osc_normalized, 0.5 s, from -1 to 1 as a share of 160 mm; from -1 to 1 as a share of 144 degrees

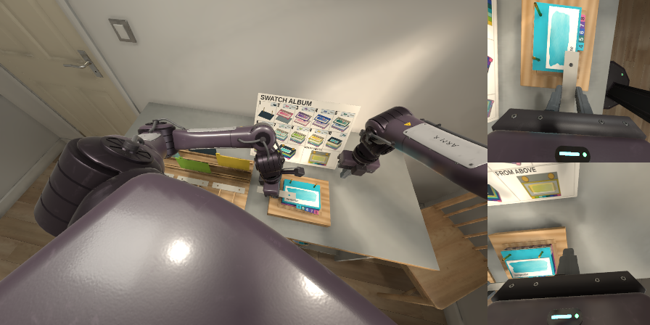R 595 -58 153, 1 0 -100, 45 -89 1, 0. L 389 111 120, 11 -23 -97, -89 -45 0, 26. Base. Head 39 58. Camera 111 44 753, 41 33 -85, 62 -78 0

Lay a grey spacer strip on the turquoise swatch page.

[0.002, 0.000, -0.001, 0.000, 0.000, 0.000, 1.00, 0.627, -0.328, 0.018, 0.000, 0.000, 0.000, 1.00, 0.000, 0.000, 0.000, 0.000, 0.000]
